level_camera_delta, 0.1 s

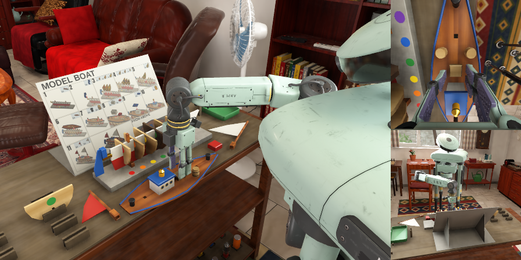R -39 599 788, -1 100 -1, 71 0 -70, 42. Base. Camera 653, 1 51 86, 100 -2 0

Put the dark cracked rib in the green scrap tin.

R499456500500500500500 B500500500
